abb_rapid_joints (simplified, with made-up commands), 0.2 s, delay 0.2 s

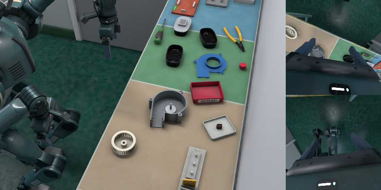R joints 138 75 -118 126 -61 91 -132, 320 -269 145, -3 20 -98, 4 -98 -20, 110. L joints 127 17 -105 75 -56 97 -124, 476 64 245, 0 0 -100, 0 100 0, 110. Torso joints 256. Base. Camera 736 -873 1062, -10 65 -76, 99 13 -2
T_ROB_R: MoveAbsJ [138.5,75.1,-118.0,126.5,-60.8,90.8,-132.0], v10, fine, tool0;
T_ROB_R: g_MoveTo 110.0;
T_ROB_L: MoveAbsJ [126.7,16.7,-104.6,75.0,-55.6,96.6,-124.3], v10, fine, tool0;
T_ROB_L: g_MoveTo 110.0;
Set_torso [256.0];
Set_base [0.0,0.0,0.0];

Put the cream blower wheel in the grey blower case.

T_ROB_R: MoveAbsJ [150.5,70.7,-130.8,127.1,-61.9,90.5,-131.6], v300, fine, tool0;
T_ROB_L: MoveAbsJ [126.8,16.7,-104.5,74.8,-55.5,96.7,-124.4], v10, fine, tool0;
Set_torso [254.9];
